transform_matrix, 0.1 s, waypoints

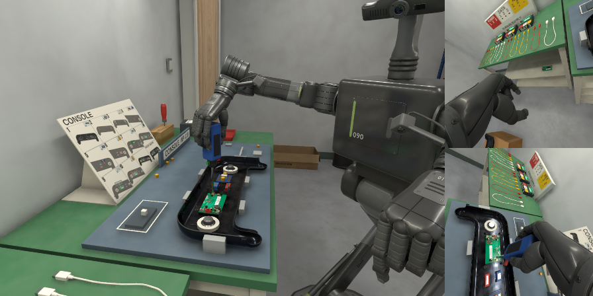R 483 -188 203, -2 -1 -100, 93 37 -2, 36, tips 14 20 124, 21 71 126, 3 72 125, -12 72 122, -28 68 109. L 424 310 167, -1 0 -100, -100 0 1, 24, tips 15 -20 125, 15 -74 126, 6 -44 74, -10 -40 66, -21 -39 59. Base. Camera 755 470 428, -39 -86 -32, -91 41 1
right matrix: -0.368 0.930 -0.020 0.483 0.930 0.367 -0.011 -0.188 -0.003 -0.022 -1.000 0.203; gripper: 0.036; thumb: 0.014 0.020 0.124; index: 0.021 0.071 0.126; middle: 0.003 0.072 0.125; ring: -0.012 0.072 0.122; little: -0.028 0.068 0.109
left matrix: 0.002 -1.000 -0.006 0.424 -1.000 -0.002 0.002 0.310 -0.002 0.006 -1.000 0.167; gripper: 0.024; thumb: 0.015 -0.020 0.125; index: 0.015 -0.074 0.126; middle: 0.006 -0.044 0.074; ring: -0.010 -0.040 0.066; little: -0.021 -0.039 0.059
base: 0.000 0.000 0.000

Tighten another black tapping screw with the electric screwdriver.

right matrix: -0.035 0.999 -0.026 0.468 0.999 0.035 -0.005 -0.180 -0.004 -0.026 -1.000 0.215; gripper: 0.021; thumb: 0.015 0.061 0.108; index: 0.020 0.048 0.119; middle: 0.004 0.060 0.121; ring: -0.012 0.062 0.120; little: -0.027 0.068 0.109
left matrix: 0.002 -1.000 -0.001 0.423 -1.000 -0.002 -0.003 0.311 0.003 0.001 -1.000 0.167; gripper: 0.025; thumb: 0.015 -0.019 0.125; middle: 0.006 -0.044 0.075; ring: -0.010 -0.040 0.065; little: -0.022 -0.039 0.060
base: 0.001 0.000 0.000
